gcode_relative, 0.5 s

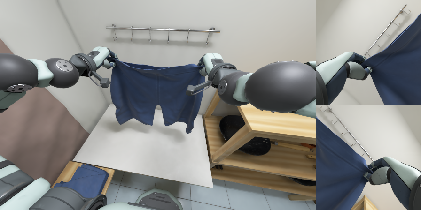R 521 -92 594, 68 7 -73, 72 8 69, 0, tips 14 42 101, 19 53 106, 2 51 106, -10 43 103. L 519 247 596, 68 -7 -73, -72 9 -69, 0, tips 14 -44 99, 20 -51 105, 5 -48 105, -10 -43 102. Base. Head 9 46. Camera 135 12 789, 69 10 -72, 15 -99 0

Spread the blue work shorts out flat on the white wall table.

T1 G91 G1 X14.2 Y-0.7 Z5.6 A0.1 B-3.3 C-0.2 S0.0
T2 G91 G1 X14.2 Y0.7 Z5.1 A-0.6 B-3.3 C0.2 S0.0
